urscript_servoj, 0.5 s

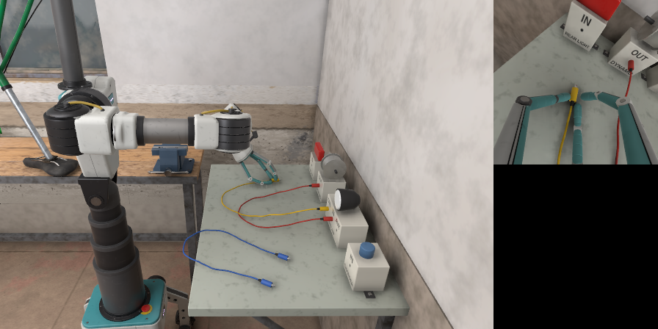R joints 91 2 -103 94 -136 86 13, 592 129 14, 69 -6 -72, -8 -100 1, 18, tips 0 -18 199, 15 9 200, -7 8 197. Torso joints 334. Base. Camera 384 -1026 696, 8 88 -47, 100 -9 1
servoj([1.5822, 0.0411, -1.7961, 1.6387, -2.3818, 1.4973, 0.2350])
rq_move(228)
set_thumb([0.000, -0.018, 0.199])
set_index([0.015, 0.009, 0.200])
set_middle([-0.007, 0.008, 0.197])
set_torso([0.334])
set_base([0.000, 0.000, 0.0000])

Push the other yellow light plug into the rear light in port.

servoj([1.5696, 0.0397, -1.8063, 1.6285, -2.3974, 1.4845, 0.2406])
rq_move(238)
set_index([0.007, 0.005, 0.200])
set_middle([-0.011, 0.007, 0.200])
set_base([0.000, 0.000, -0.0001])
